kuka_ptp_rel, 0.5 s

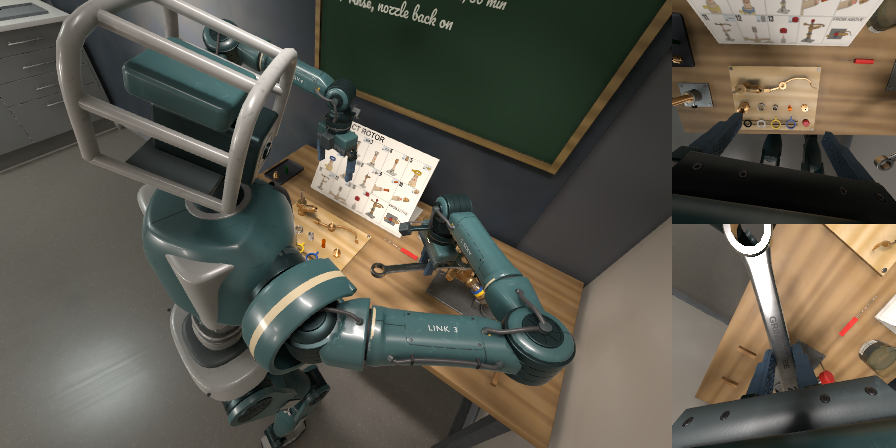R joints 98 48 -100 109 -87 85 90, 439 -196 195, 1 0 -100, 49 87 0, 25. L joints 134 37 -124 110 -59 76 -118, 407 159 302, -1 0 -100, 4 -100 0, 110. Torso joints 427. Base. Camera -73 -396 850, 46 50 -73, 78 -62 7

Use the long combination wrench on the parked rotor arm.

R: PTP_REL {A1 -1.90, A2 -0.69, A3 -0.74, A4 -1.44, A5 -1.68, A6 -1.66, A7 -0.61}
R: GRIP(0.0)
